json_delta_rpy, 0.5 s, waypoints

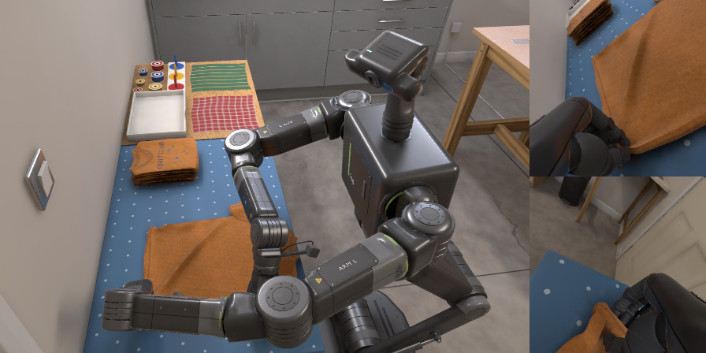R 350 215 815, 0 0 -100, 26 97 0, 16, tips 15 31 124, 21 61 126, 4 62 125, -12 62 122, -28 63 109. L 630 163 829, 0 0 -100, -5 100 0, 0, tips 16 -41 125, 22 -54 127, 3 -50 125, -12 -47 122, -28 -49 109. Base. Camera 455 707 1714, -13 -74 -66, -99 15 2

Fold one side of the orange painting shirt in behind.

{"right": {"position": {"x": -1.4, "y": -6.3, "z": -3.0}, "grip": 0.01, "thumb": {"thumb_x": -0.2, "thumb_y": 7.0, "thumb_z": 0.7}, "index": {"index_x": 0.0, "index_y": -9.6, "index_z": 0.1}, "middle": {"middle_x": 0.0, "middle_y": -9.1, "middle_z": 0.1}, "ring": {"ring_x": 0.0, "ring_y": -9.8, "ring_z": -0.5}, "little": {"little_x": 0.4, "little_y": -9.3, "little_z": 0.0}}, "left": {"position": {"x": 0.2, "y": 0.1, "z": 0.0}, "thumb": {"thumb_x": 3.1, "thumb_y": -34.7, "thumb_z": -18.4}, "index": {"index_x": -3.7, "index_y": 22.4, "index_z": -10.2}, "middle": {"middle_x": 1.4, "middle_y": 8.2, "middle_z": -4.5}, "ring": {"ring_x": 0.0, "ring_y": -0.6, "ring_z": 0.1}, "little": {"little_x": 0.1, "little_y": 0.0, "little_z": 0.0}}, "base": {"forward": -0.1, "left": 0.0, "turn_left": 0.0}}
